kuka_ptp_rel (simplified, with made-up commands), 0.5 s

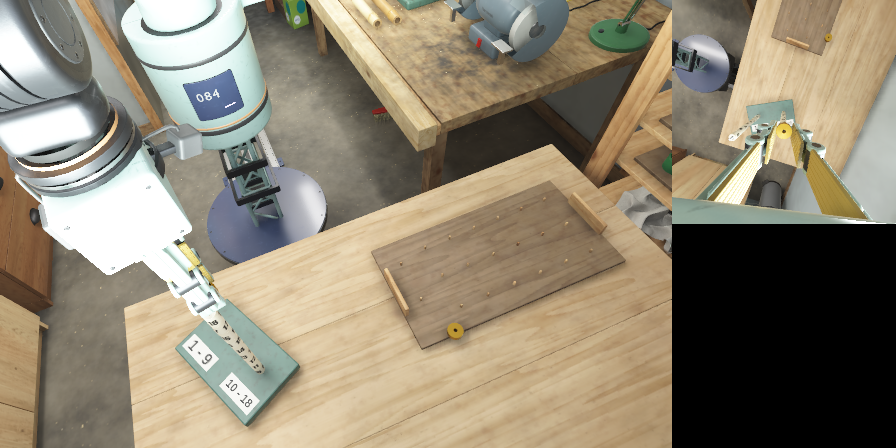R joints 6 36 101 0 43 -107, 800 -79 353, 0 0 -100, 98 19 0, 29. Torso joints 240. Camera 1100 46 805, -57 12 -81, 36 93 -12

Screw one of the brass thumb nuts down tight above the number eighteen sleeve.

PTP_REL {A1 0.44, A2 0.53, A3 -0.01, A4 0.00, A5 -0.54, A6 -0.44}
GRIP(0.0)
